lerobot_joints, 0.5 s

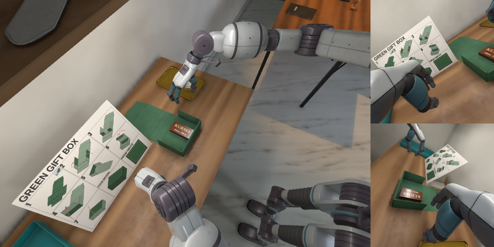R joints 55 46 -52 89 83 -62 -37, 702 -208 114, -1 1 -100, 44 90 0, 78, tips 21 9 154, 30 107 155, 5 108 155. L joints 22 33 -20 120 21 -84 30, 603 219 118, 1 0 -100, -100 3 -1, 30, tips 21 -33 153, 30 -83 154, 6 -84 154. Torso joints 563. Base. Camera 415 285 830, 26 -43 -87, -89 -46 -3
{"right_j1.pos": 55.0, "right_j2.pos": 45.6, "right_j3.pos": -51.8, "right_j4.pos": 88.7, "right_j5.pos": 83.0, "right_j6.pos": -62.4, "right_j7.pos": -36.5, "right_grip.pos": 65, "right_thumb_x.pos": 21.3, "right_thumb_y.pos": 8.9, "right_thumb_z.pos": 153.6, "right_index_x.pos": 30.2, "right_index_y.pos": 106.8, "right_index_z.pos": 155.0, "right_middle_x.pos": 5.5, "right_middle_y.pos": 107.7, "right_middle_z.pos": 155.0, "left_j1.pos": 22.2, "left_j2.pos": 32.9, "left_j3.pos": -19.9, "left_j4.pos": 119.7, "left_j5.pos": 20.5, "left_j6.pos": -84.4, "left_j7.pos": 29.9, "left_grip.pos": 25, "left_thumb_x.pos": 21.5, "left_thumb_y.pos": -32.8, "left_thumb_z.pos": 153.4, "left_index_x.pos": 30.1, "left_index_y.pos": -83.2, "left_index_z.pos": 154.2, "left_middle_x.pos": 5.6, "left_middle_y.pos": -83.8, "left_middle_z.pos": 154.1, "t1.pos": 562.8, "forward.pos": 0.0, "left.pos": 0.0, "turn_left.pos": 0.0}

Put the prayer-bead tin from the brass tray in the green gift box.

{"right_j1.pos": 52.9, "right_j2.pos": 49.7, "right_j3.pos": -49.0, "right_j4.pos": 83.1, "right_j5.pos": 78.6, "right_j6.pos": -55.8, "right_j7.pos": -26.6, "right_grip.pos": 66, "right_thumb_x.pos": 21.4, "right_thumb_y.pos": 8.6, "right_thumb_z.pos": 153.6, "right_index_x.pos": 30.2, "right_index_y.pos": 107.0, "right_index_z.pos": 155.0, "right_middle_x.pos": 5.5, "right_middle_y.pos": 107.9, "right_middle_z.pos": 155.0, "left_j1.pos": 22.2, "left_j2.pos": 32.9, "left_j3.pos": -20.0, "left_j4.pos": 119.7, "left_j5.pos": 20.5, "left_j6.pos": -84.5, "left_j7.pos": 29.9, "left_grip.pos": 25, "left_thumb_x.pos": 21.5, "left_thumb_y.pos": -32.5, "left_thumb_z.pos": 153.3, "left_index_x.pos": 30.1, "left_index_y.pos": -83.3, "left_index_z.pos": 154.2, "left_middle_x.pos": 5.6, "left_middle_y.pos": -84.1, "left_middle_z.pos": 154.0, "t1.pos": 562.9, "forward.pos": 0.0, "left.pos": 0.1, "turn_left.pos": 0.0}
